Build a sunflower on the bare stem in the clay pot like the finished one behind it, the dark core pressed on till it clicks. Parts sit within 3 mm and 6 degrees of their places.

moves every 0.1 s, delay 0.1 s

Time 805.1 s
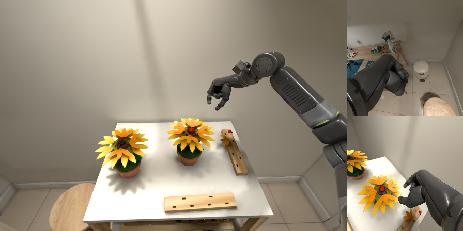C540 R543591379472595486451498587017t515524625i515569626m506544574r490540566l479539559e609576305 L321591306487594531591499541000t521456580i518453624m506456574r490460567l478461560e365559224 E484539

R543527512500520499500
R539532511499519499500
R535535510500518499500e513498484
R529538509500515499500
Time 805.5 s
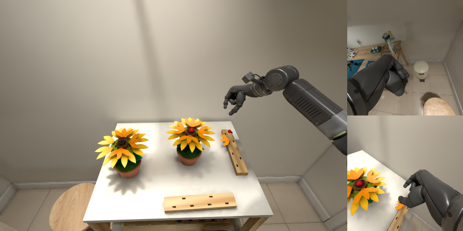C540 R560602384470595494478500597017t515524625i515569626m506544574r490540566l479539560e616576297 L321591306487594531591499541000t521456580i518453624m506456574r490460567l478461560e365559224 E484539

R525540507500512499500
R520545506500508499500
R516548505500505499500
R511552503
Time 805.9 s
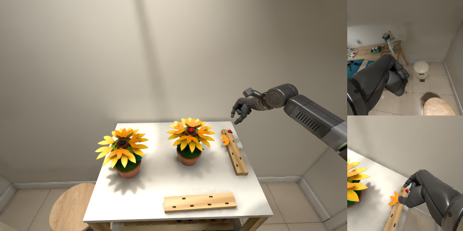C540 R571618388470595499495500600017t515524625i515569626m506544574r490540566l479539560e619578293 L321591306487594531591499541000t521456580i518453624m506456574r490460567l478461560e365559224 E484539

R507550502500501500500
R502543501
R500535500
R499527500
